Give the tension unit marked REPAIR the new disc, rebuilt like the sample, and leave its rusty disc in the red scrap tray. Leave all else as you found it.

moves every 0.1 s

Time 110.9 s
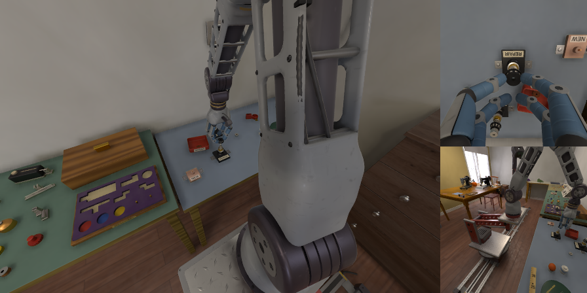C545 R499611376500600500413500450021t518482646i518519647m482510644r482489644e517478314 E469545

R501505500
R500503500
R500503500
R500503499
R500503499
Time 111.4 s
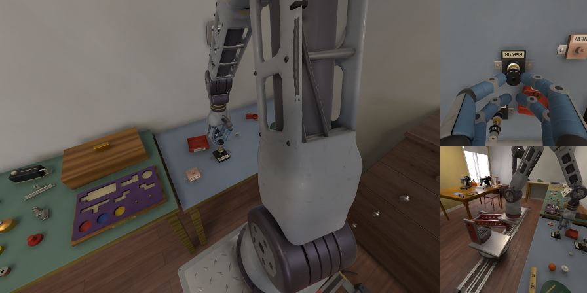C545 R499613376500600500413500450021t518482646i518519647m482510644r482489644e517479316 E469545

R500503500
R500503500
R500503500
R500504500
R500504500
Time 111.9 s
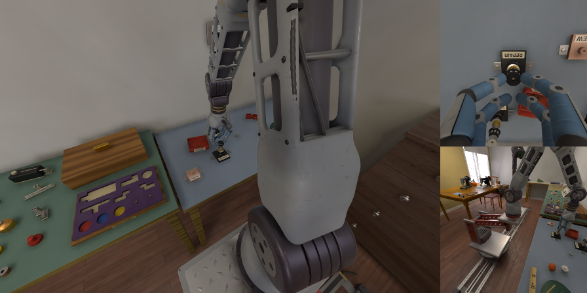C545 R499615376500600500413500450021t518482646i518519647m482510644r482489644e516480317 E469545

R500503500
R500503500
hold
hold
hold
R500502500
